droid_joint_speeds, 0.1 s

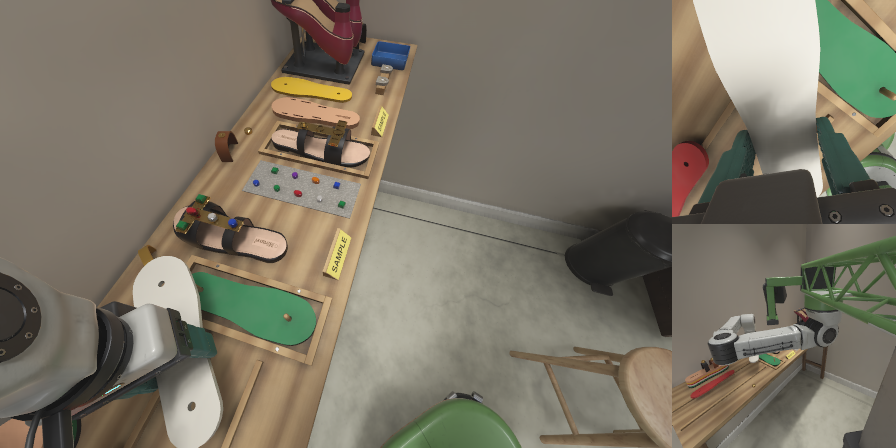R joints -105 89 92 107 -89 -88 -4, 597 330 103, 0 0 -100, 5 -100 0, 60. Torso joints 404. Base. Head -28 60. Camera 501 164 448, 44 -23 -87, -47 -88 0

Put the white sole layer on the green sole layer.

[0.19, 0.16, -0.02, 0.02, -0.08, 0.06, 1.77, 0.46, -0.060, 0.000, 0.000, 0.00, 0.00, 0.00]
